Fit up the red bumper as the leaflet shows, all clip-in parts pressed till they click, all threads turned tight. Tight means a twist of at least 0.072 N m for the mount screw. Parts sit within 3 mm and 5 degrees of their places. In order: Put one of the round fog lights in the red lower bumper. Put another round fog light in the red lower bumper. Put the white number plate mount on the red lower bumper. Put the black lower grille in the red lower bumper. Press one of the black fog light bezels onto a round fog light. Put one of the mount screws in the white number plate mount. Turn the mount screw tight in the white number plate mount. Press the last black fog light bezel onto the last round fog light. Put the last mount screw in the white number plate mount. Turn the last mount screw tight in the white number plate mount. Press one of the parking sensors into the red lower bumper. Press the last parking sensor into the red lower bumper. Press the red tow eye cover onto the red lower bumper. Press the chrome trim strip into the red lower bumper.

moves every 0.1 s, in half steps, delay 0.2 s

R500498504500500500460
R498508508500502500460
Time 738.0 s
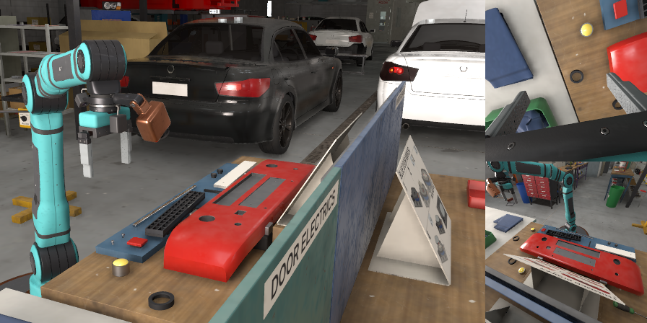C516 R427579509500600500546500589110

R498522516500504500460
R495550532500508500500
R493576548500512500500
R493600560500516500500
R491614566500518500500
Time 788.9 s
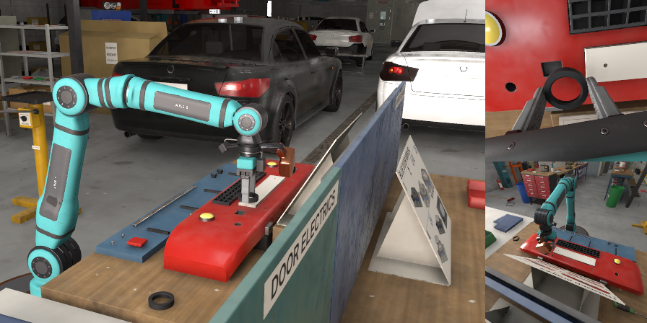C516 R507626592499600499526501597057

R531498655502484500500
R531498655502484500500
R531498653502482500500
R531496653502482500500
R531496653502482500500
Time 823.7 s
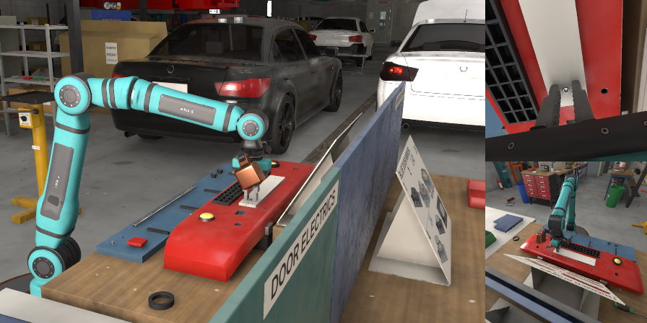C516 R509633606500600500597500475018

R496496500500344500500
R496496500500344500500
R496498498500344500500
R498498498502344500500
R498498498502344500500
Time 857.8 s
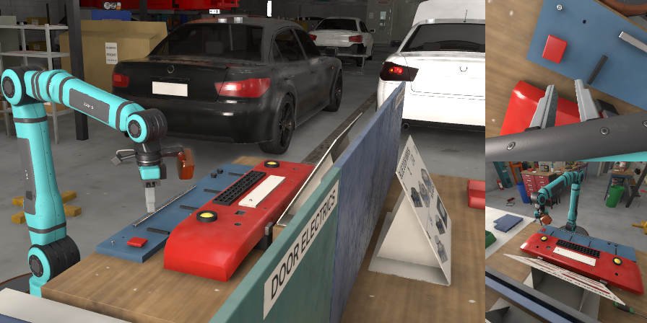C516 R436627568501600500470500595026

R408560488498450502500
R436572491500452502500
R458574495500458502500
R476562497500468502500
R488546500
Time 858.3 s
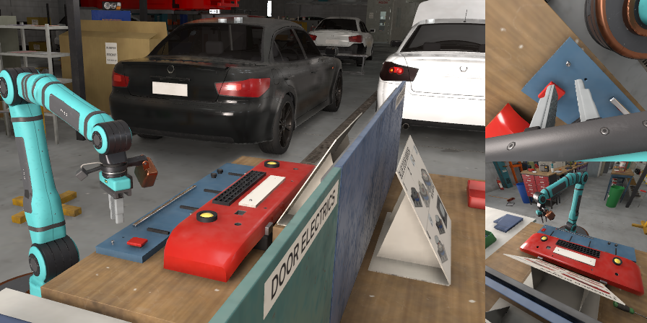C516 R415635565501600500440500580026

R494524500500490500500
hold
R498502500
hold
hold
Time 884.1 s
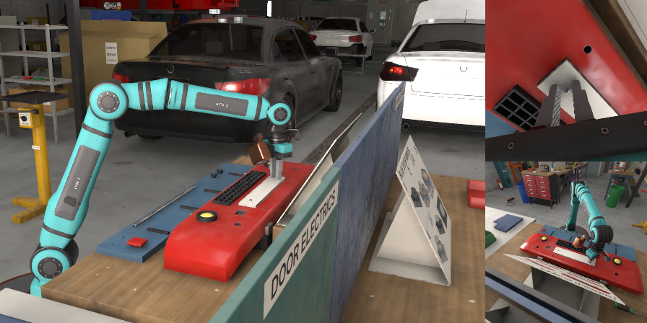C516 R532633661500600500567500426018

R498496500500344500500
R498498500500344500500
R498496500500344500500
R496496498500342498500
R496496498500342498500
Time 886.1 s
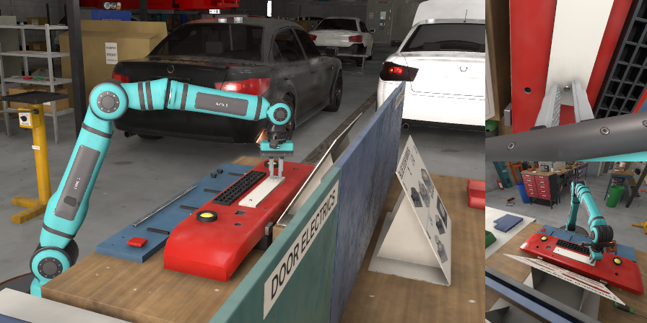C516 R532633661500600500401500487018

R496498500500352500500
R496498500500390500500
hold
R498498500498472500500
hold
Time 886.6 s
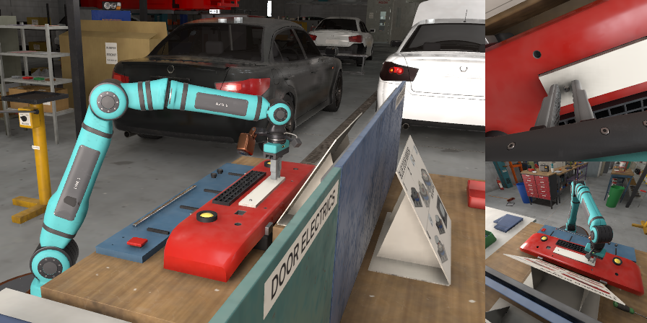C516 R532633661500600500457500410018

hold
R498498498500500500482
hold
hold
hold
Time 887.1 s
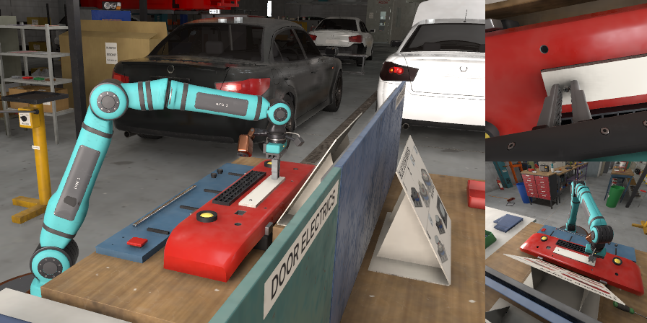C516 R532633661500600500468500405008

R498498500500508500500
R498498500500546500500
R498498500500592498500
R498498500500630498500
R498498500500648498500
R498498500502654498500
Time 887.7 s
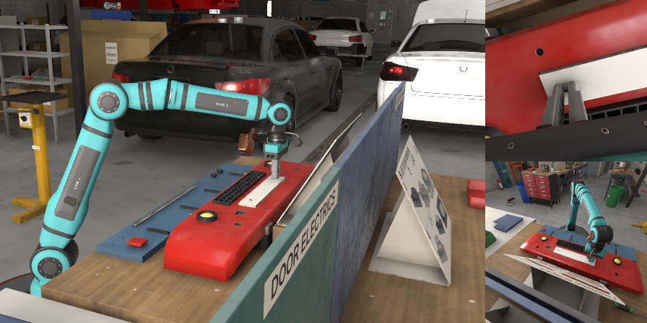C516 R532633661500600500452499412008

R498498500502654498500
R498498500502656498500
R498498500502656498500
R498498500500656498500
R498498500500656498500
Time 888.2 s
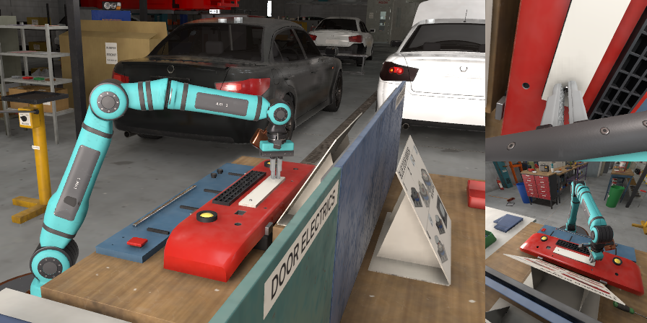C516 R532633661500600500400500493008

R498498500500656498500
R498498500500656498500
R498498500500658498500
R498498500500658498500
R498498500500658498500
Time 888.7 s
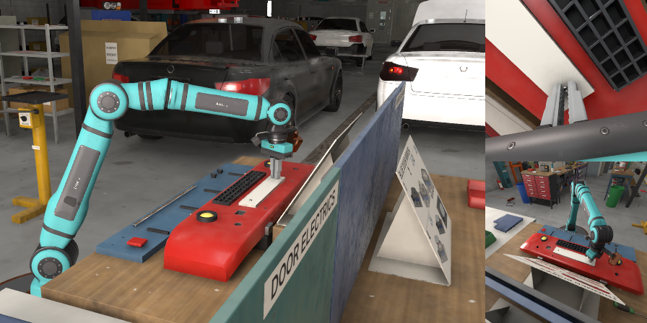C516 R532633661500600500443500582008

R498498500500656498500
R498498500500656500500
R498498500500656500500
R498498500500656500500
R498498500500656500500
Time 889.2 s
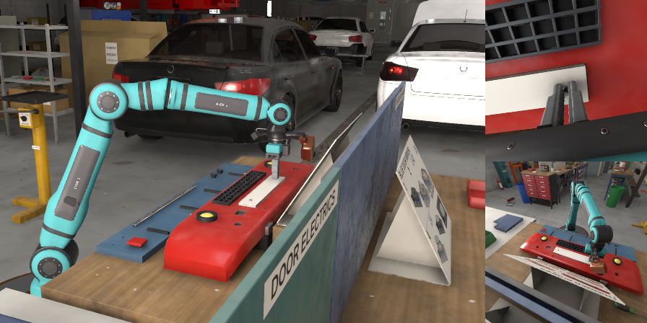C516 R532633661500600500542500591008

R498498500500656500500
R498498500500658500500
R498498500500658500500
R498498500500656500500
R498498500500656500500
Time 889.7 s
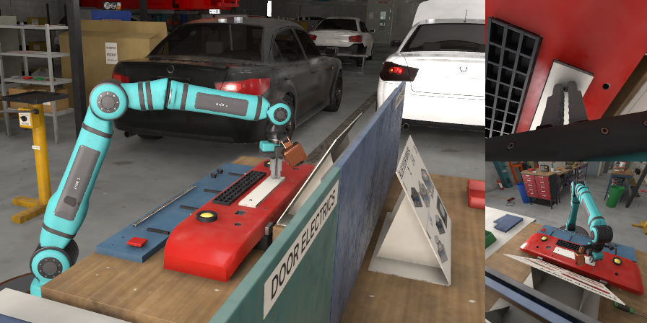C516 R532633661500600500599500511008

R498498500500648500500
R498498500500610500500
R498498500500566500500
hold
hold
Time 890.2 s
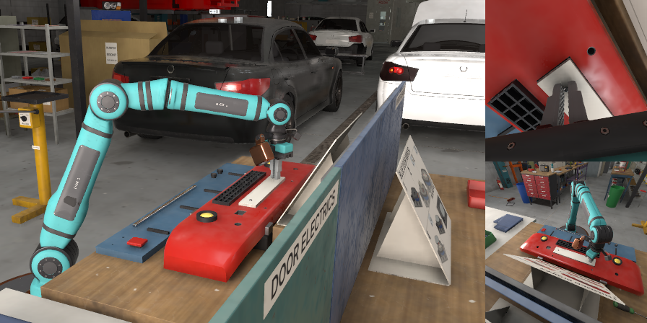C516 R532633661500600500563500423008

hold
hold
R498498500500500500510
hold
hold
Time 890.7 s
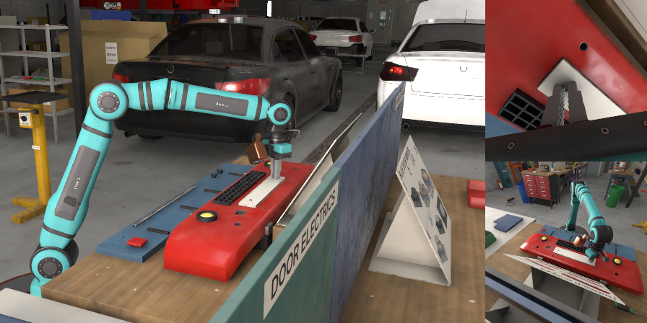C516 R532633661500600500553500415008

hold
R498498500500492498500
R498498500500454498500
R498498500500408500500
R498498498500370500500
R498498498500350500500
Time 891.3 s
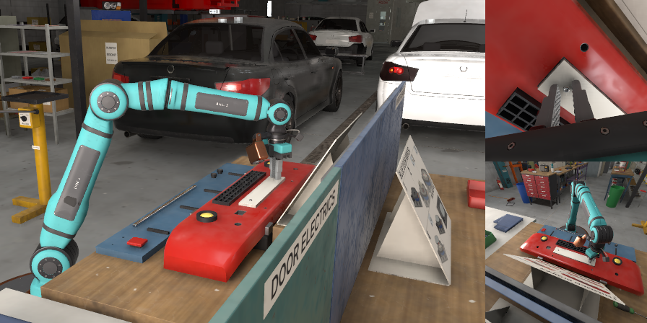C516 R532633661500600500557500418018

R496498498500344500500
R498498500500342500500
R498498500500342500500
R498498500500342498500
R496498500500344498500
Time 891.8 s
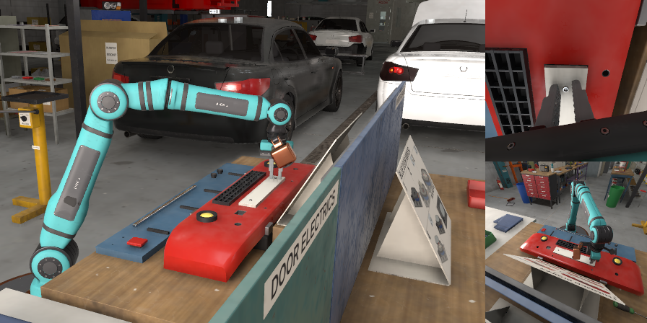C516 R532633661500600500600500496018

R496498500500344498500
R496498500500342500500
R496498500500342500500
R496498500500342500500
R498498500500342500500
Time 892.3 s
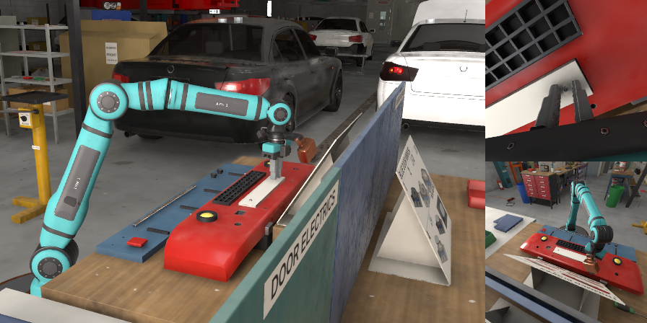C516 R532633661500600500554500584018

R498498498500342500500
R498498498500342500500
R496498498500344500500
R496498498500344500500
R496498498500342500500
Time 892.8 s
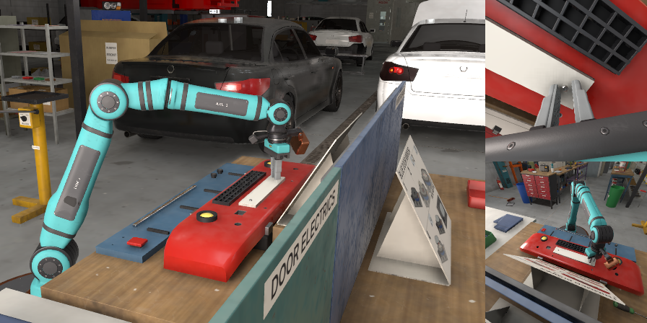C516 R532633661500600500454500589018

R498498498500342502500
R498498498500342502500
R498498498500342500500
R498498500500342500500
R498498500500342500500
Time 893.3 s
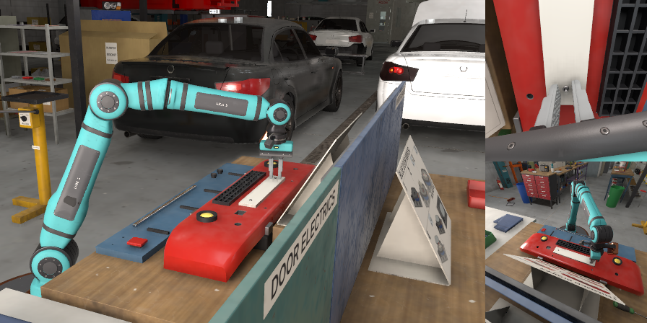C516 R532633661500600500400500505018

R498498500498344500500
R498498500498350500500
R498498498498390500500
R498500498500434500482
hold
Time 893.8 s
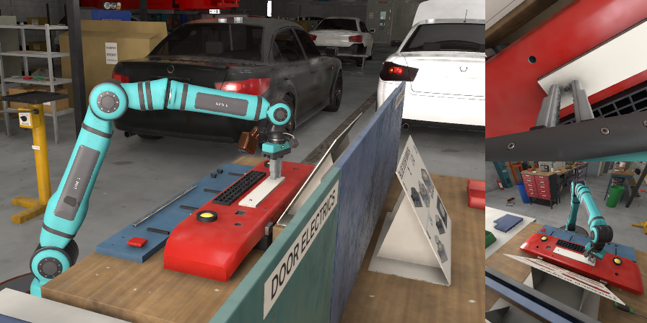C516 R532633661500600500444500417018

hold
hold
hold
hold
R498500500500508500500
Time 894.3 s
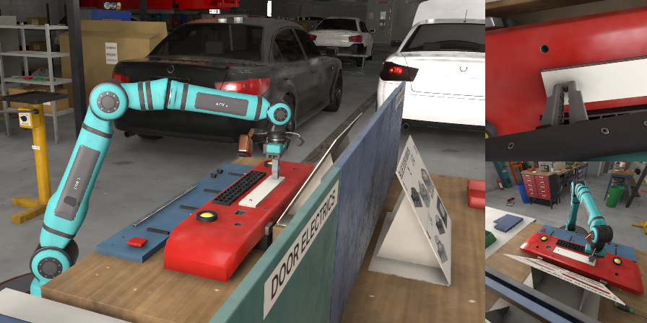C516 R532633661500600500471500404008

R498500500500546500500
R498500500500592500500
R498500500500630500500
R498500500500650498500
R498500500500656498500
R498500500500658498500
